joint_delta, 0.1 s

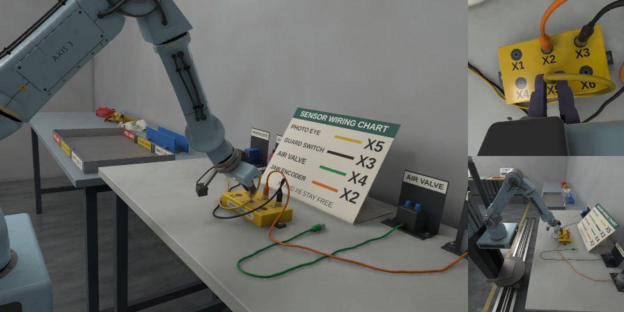R joints 10 36 12 116 27 -18 -23, 645 -11 70, 68 -2 -74, -1 -100 2, 12. Torso joints 523. Base. Camera 110 -685 351, 57 79 -23, 82 -57 7

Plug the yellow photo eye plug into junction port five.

R502508503500499491504488 B500500500
